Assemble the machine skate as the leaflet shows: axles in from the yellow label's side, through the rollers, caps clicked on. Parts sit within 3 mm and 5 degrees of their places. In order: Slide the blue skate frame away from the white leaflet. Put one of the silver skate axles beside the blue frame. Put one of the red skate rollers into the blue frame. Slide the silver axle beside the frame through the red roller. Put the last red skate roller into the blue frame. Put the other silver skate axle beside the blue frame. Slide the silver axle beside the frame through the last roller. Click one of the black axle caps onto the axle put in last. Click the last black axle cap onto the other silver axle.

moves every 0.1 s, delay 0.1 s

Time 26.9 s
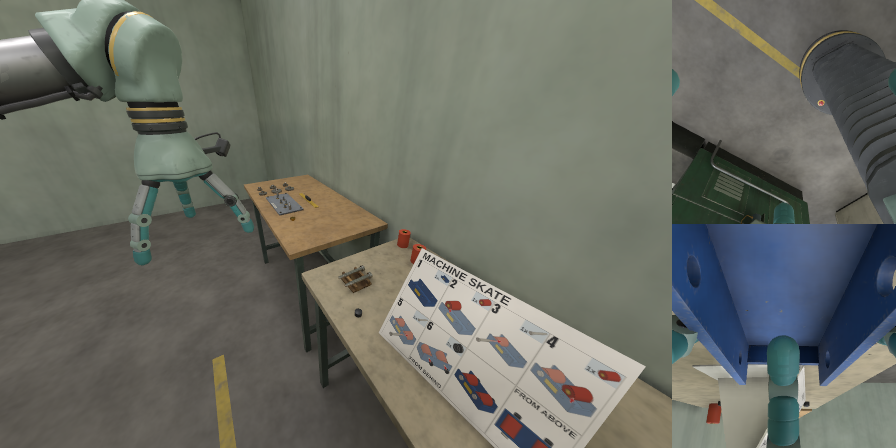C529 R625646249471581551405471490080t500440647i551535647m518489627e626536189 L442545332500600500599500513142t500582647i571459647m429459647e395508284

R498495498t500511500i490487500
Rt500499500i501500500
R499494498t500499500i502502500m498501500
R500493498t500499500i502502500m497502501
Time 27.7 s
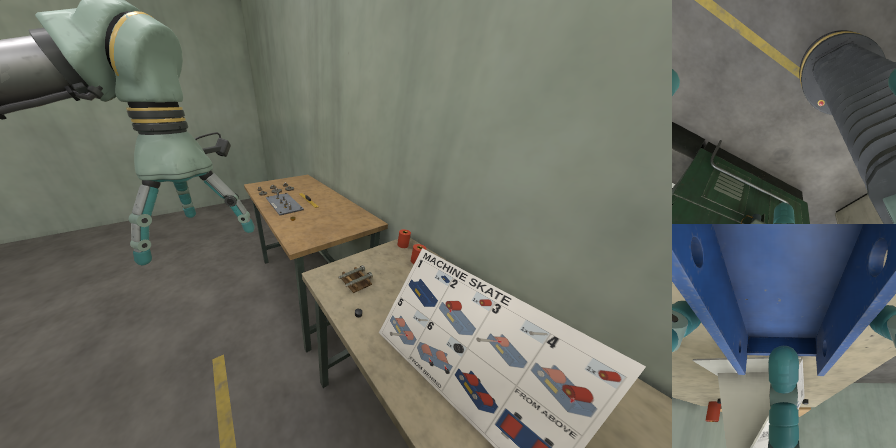C529 R625642248471581550405472490083t500429647i561539648m504497634e625533190 L442545332500600500599500513142t500582647i571459647m429459647e395508284

R499469499t500493499m457525509
R499470499t500499500m460524503
R499475499t500502500m470518500
R499484499t500504500i499499500
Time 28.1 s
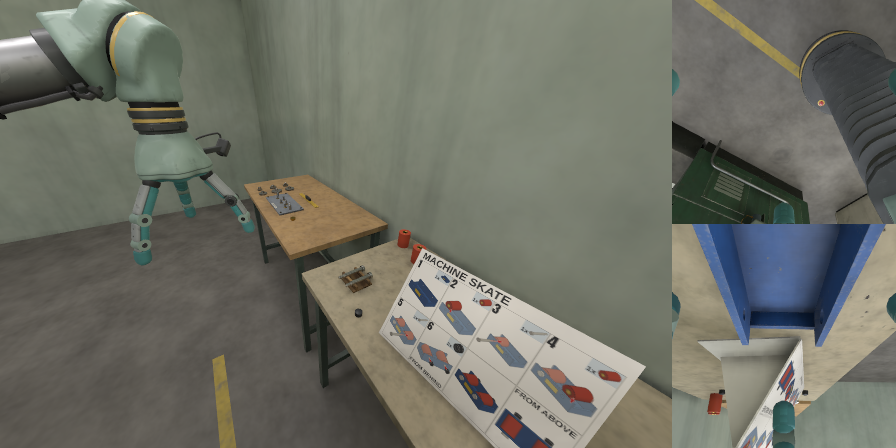C529 R625632248471581550405472490131t500418647i570541647m450529648e622525190 L442545332500600500599500513142t500582647i571459647m429459647e395508284

Rt500507500i497498500
Rt500507500i495497500
Ri495497500m498501500
hold
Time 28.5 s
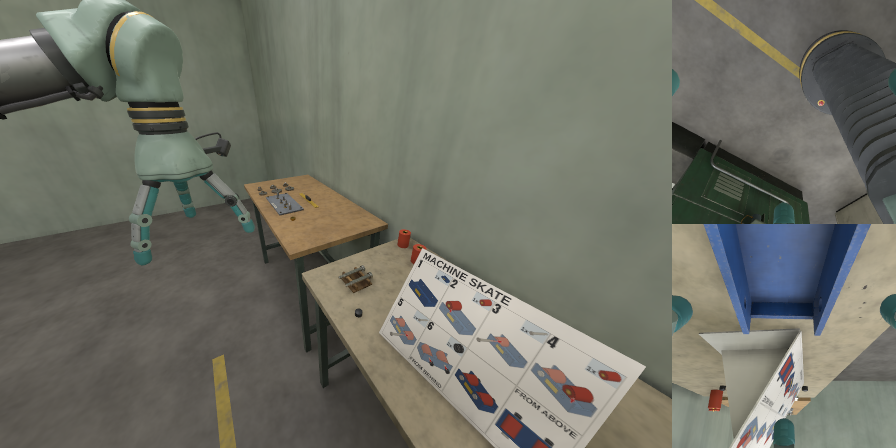C529 R625630248471581550405472490131t500427647i566538647m438536647e620522190 L442545332500600500599500513142t500582647i571459647m429459647e395508284

hold
hold
R500499499
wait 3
R488490504504497503500t500502500i498498500m503498500e496501494 L500507507506504497500t500496500i496502500m504502500
R476480510507493506500t500509500i491494500m510494500e493500491 L502515516512508494500t500488500i489506500m511506500
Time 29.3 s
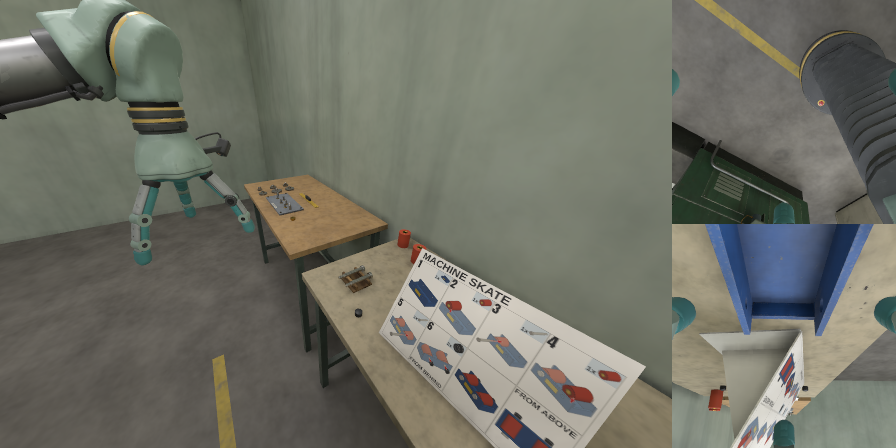C529 R626630248471581550405472490130t500428647i563537647m437537647e620522190 L442545332500600500599500513142t500582647i571459647m429459647e395508284

R461468518511488509500t500509500i491495500 L504526527519512490500t500488500i490506500m510506500
R450462523514484511500t500508500i491495500m510495500 L505533535524514487500t500490500i491506500m509506500
R442461525516479512500t500506500i491495500m510494500 L507539543527515487500t500494500i492505500m508505500
R439465525517474513500t500505500i491495500m510494500 L509542547528515487500t500495500i496502500m504502500
